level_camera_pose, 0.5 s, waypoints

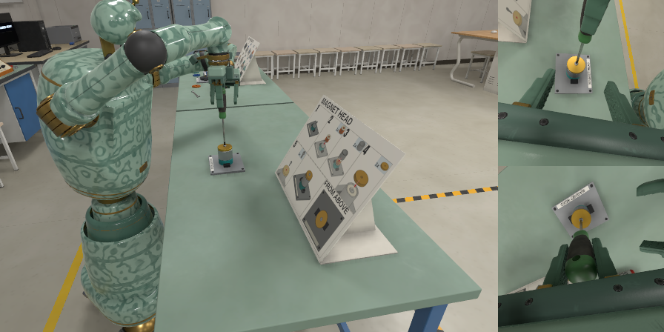R -98 307 1009, 1 100 0, 11 0 99, 32. L -98 332 1107, -2 68 -74, -100 -1 3, 72. Base. Camera 540, -1 48 88, 100 2 0
R476577502501600500511500599032 L476583527498568426400499503072 B500500500

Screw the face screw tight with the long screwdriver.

R476577503501600500592500540000
